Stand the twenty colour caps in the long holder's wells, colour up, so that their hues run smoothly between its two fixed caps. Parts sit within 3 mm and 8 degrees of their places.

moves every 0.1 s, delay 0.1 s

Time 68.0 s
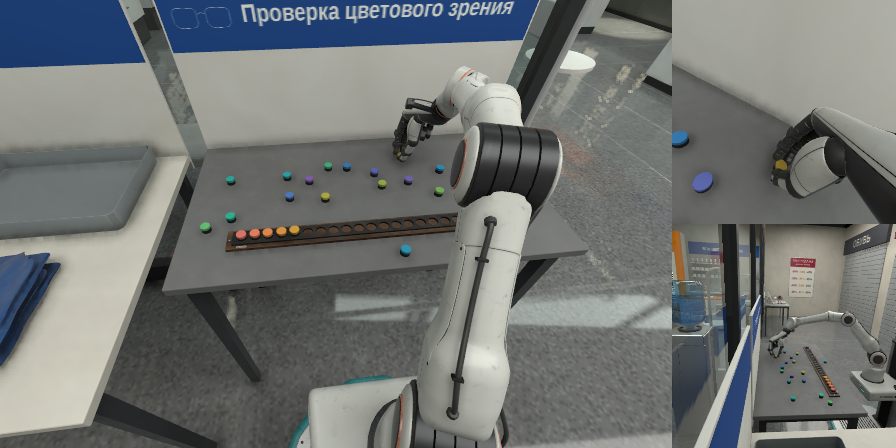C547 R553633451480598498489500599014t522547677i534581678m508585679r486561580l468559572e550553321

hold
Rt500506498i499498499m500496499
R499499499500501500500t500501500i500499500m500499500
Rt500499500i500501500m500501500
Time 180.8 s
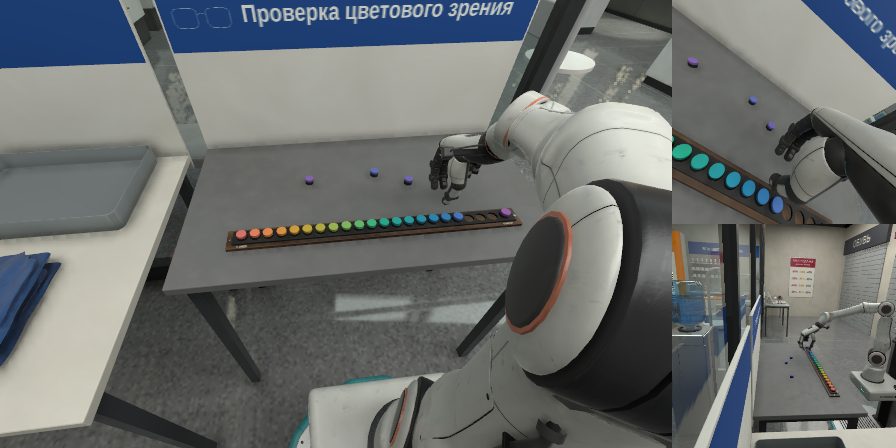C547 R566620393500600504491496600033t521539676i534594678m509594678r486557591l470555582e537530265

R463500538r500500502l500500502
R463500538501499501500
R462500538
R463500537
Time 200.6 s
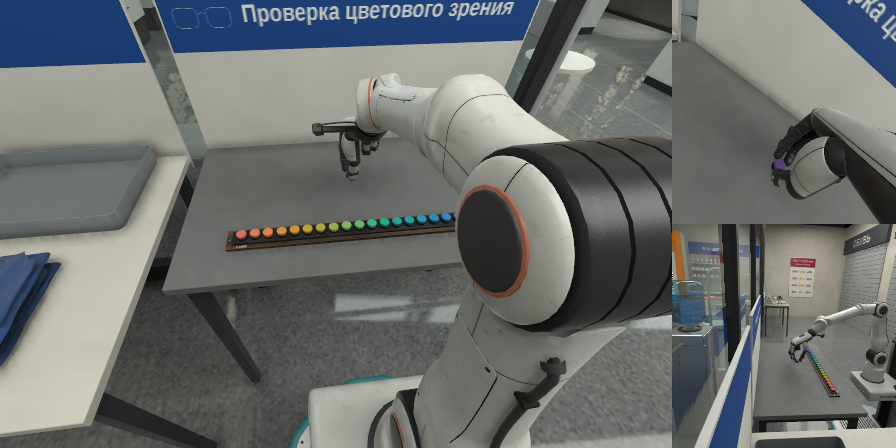C547 R513620411499600505488494599015t522548676i533584678m508583678r486560580l469559572e535531276

R550499484
R550499484
R551500484
R551500483
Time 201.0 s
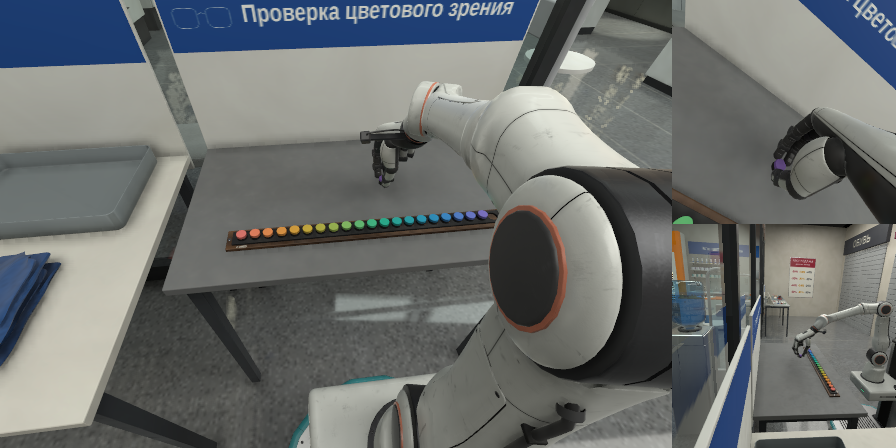C547 R535620404499600505488494599015t522548676i533584678m508583678r485561580l469559572e536530269

R550500484
R551499484
R551500483
R550500484
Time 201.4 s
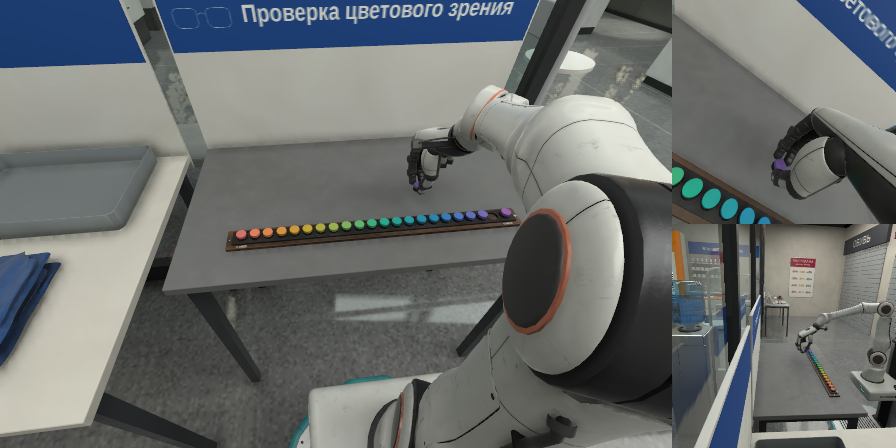C547 R557620397499600506488494599015t522548676i533584678m508583678r485561580l469559572e537530266

R551500484
R550500484
R550500484
R549502484
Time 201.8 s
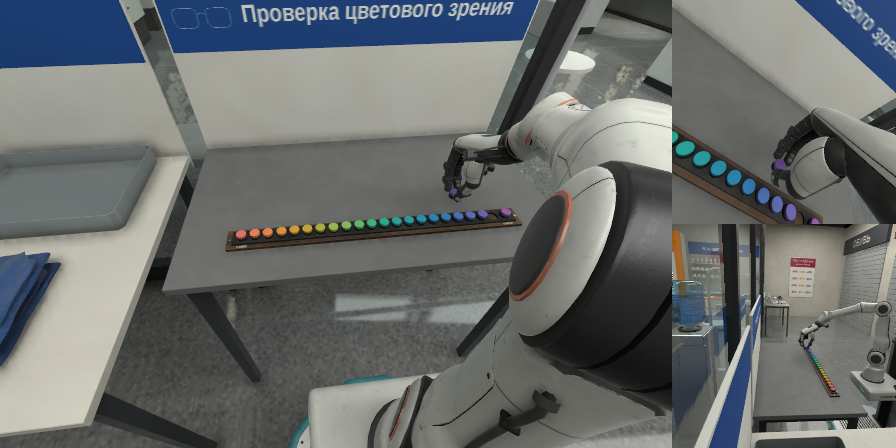C547 R579620390499600506488494599015t522548676i533584678m508583678r485561580l469559572e539530268

R545504486
R538509488
R528513491
R515515495
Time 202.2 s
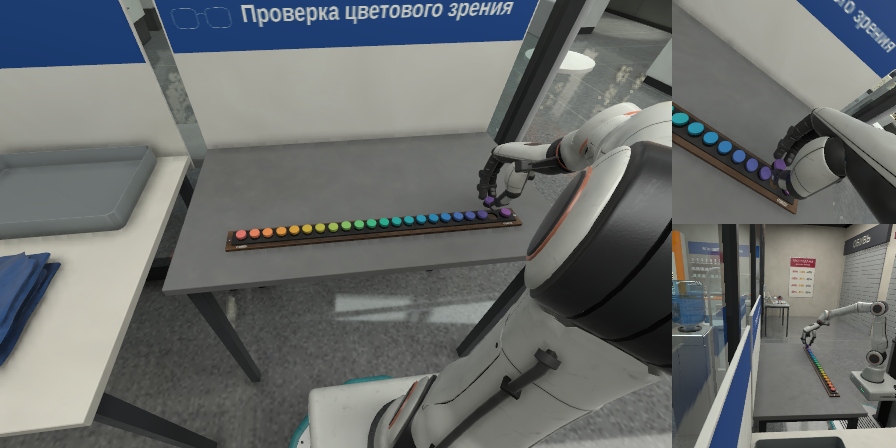C547 R598622384499600505488495599015t522548676i533584678m508583678r485561580l469559572e544531273

R505512498
R499506500t499509498
hold
hold
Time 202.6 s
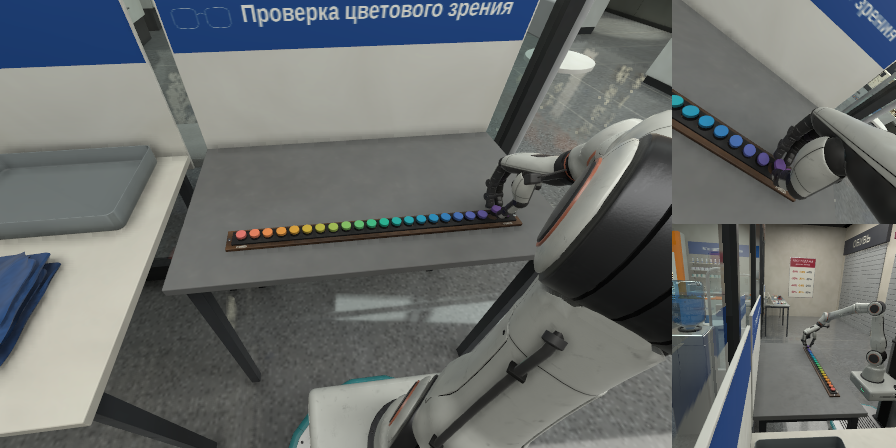C547 R602627383499600505488495599015t521548676i533584678m508583678r485561580l469559572e546532275

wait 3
R499500500
hold
hold
R499499499
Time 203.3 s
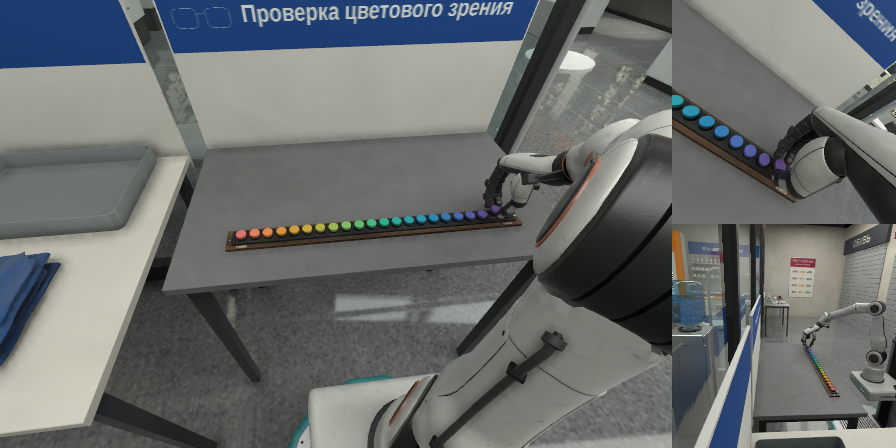C547 R602627383500600505488495599015t521547677i533584678m508583678r485561580l469559572e546532275

hold
hold
R500503500
R500506500
R499507499
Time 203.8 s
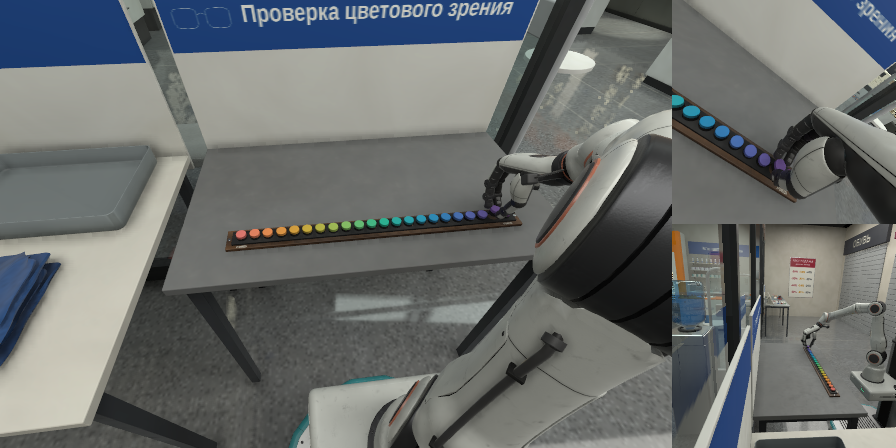C547 R602628383500600505488495599015t521547677i533584678m508583678r485561580l469559572e546532275

R499506499
hold
hold
hold
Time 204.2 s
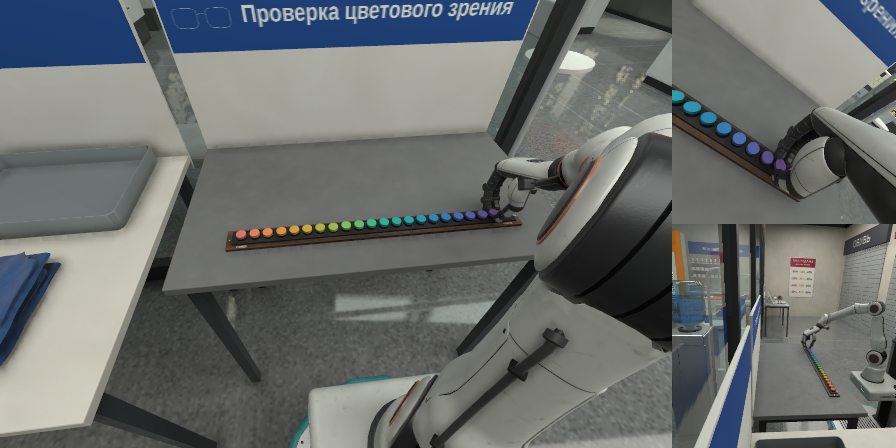C547 R602631383500600505488495599015t521547677i533584678m508583678r485561580l469559572e547532275

Rt500505499i500498500m500497499
R500500500500499500500t499500500i500499500m500499500
Rt500499500i500501500m500501500
R500499499500499500500t500499500i500502500m500502500
R499499499500499500500t500498500i500503500m500503500
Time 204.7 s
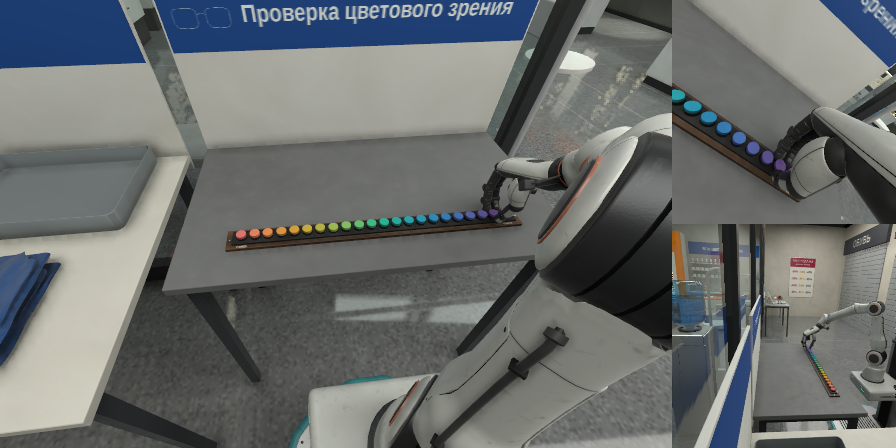C547 R602631383500600505487495599017t520546677i533584678m509584678r485561580l469559572e547532275

R500499500500498500500t500498500i500503500m500503500
Rt501493500i500508500m500509500r500500504l501498504
R500498500500499500500t501488500i500513500m500513500r500499506
R499491499i500512500m500512500r501495507l501498508
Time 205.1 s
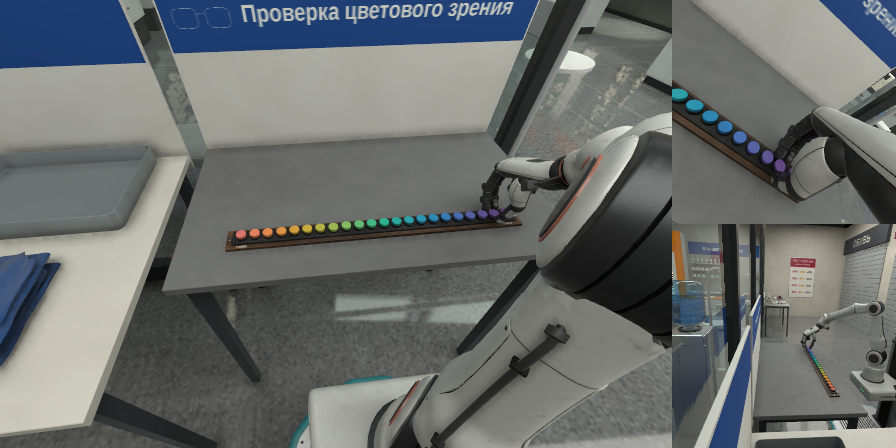C547 R602631383500600504485496599025t521542677i533589678m509589678r485561580l469559573e548532276

R500482499500501500500r500498507l501498506
R502467499r500501505l500500504
R505455499500501500500r500501505l500500502
R510450499r500500503l500500503
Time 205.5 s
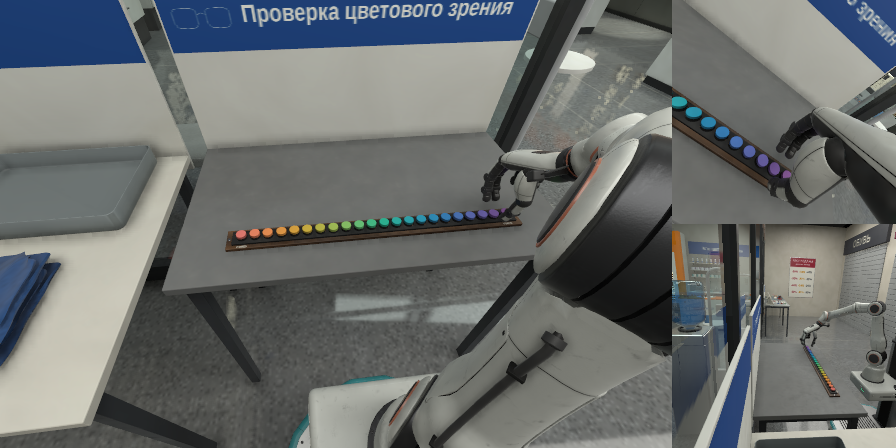C547 R602623383500600505486495599047t521532677i534601678m509601678r486558590l470556581e546531274

R515454499
R521463498499501501500r500499502
R522476498499502501500r500499501
R519487498
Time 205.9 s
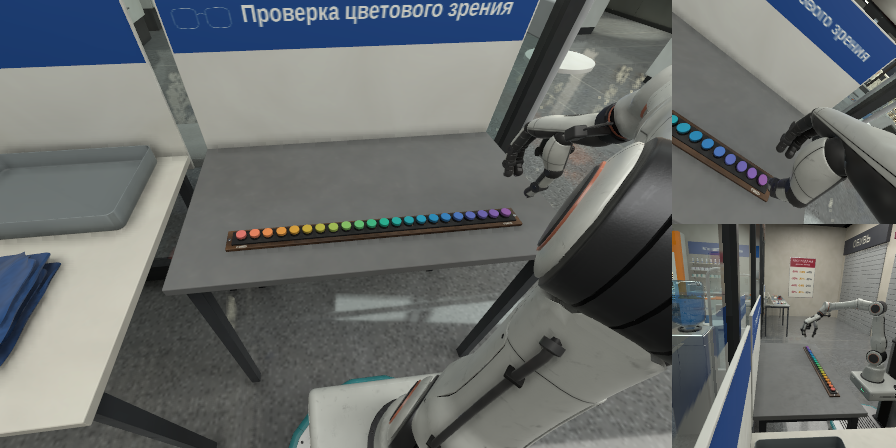C547 R608603382500600505487495599048t521532677i534601678m509601678r486558593l469556584e546531274

R513495498500501500500
R506499499
hold
R500499500
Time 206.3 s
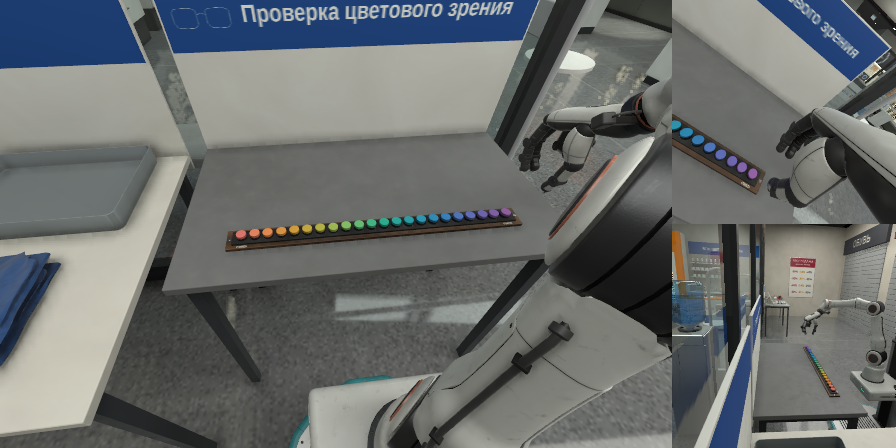C547 R614600382499600504488495599048t521532677i534601678m509601678r486557594l469556584e549532276

hold
hold
hold
hold
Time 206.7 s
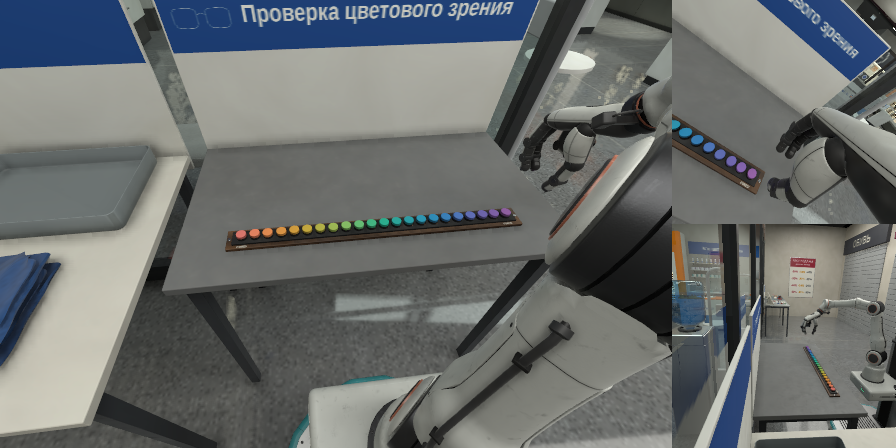C547 R615600382499600504488496599048t521532677i534601678m509601678r486557594l469556584e549532276

hold
hold
hold
hold
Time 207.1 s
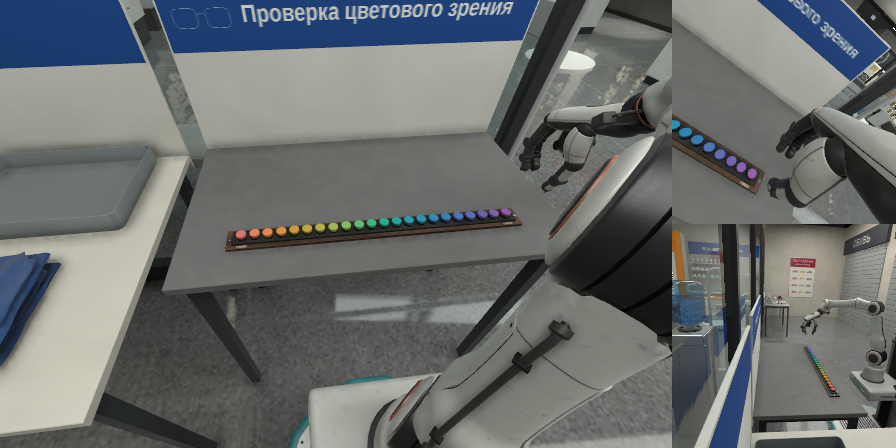C547 R615600382499600504488496599048t521532677i534601678m509601678r486557594l469556584e549532276

done
